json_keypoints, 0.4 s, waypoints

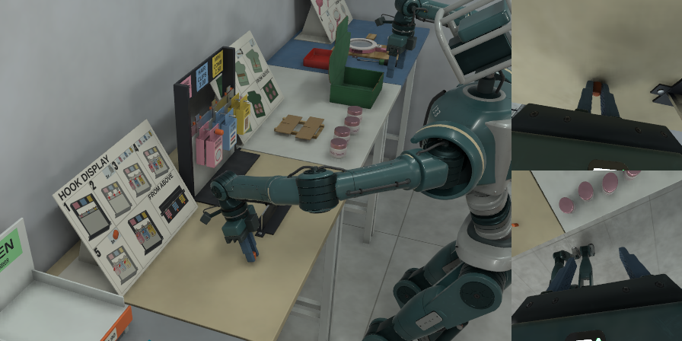R 364 -314 305, 6 0 -100, 0 -100 0, 79. L 446 408 16, -34 -5 -94, 17 -99 -1, 15. Base. Camera -234 1511 1056, 44 -73 -52, -85 -52 1
{"right": {"points": [356.8, -314.3, 424.9, 363.3, -264.5, 305.3, 363.7, -363.2, 304.9]}, "left": {"points": [487.4, 413.8, 128.3, 449.2, 390.5, 15.6, 443.3, 424.9, 15.9]}, "base": [0.0, 0.0, 0.000]}

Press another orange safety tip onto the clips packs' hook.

{"right": {"points": [356.7, -314.3, 425.0, 363.3, -264.5, 305.3, 363.7, -363.2, 305.0]}, "left": {"points": [492.0, 382.4, 171.2, 469.0, 366.0, 53.8, 464.5, 392.2, 54.1]}}
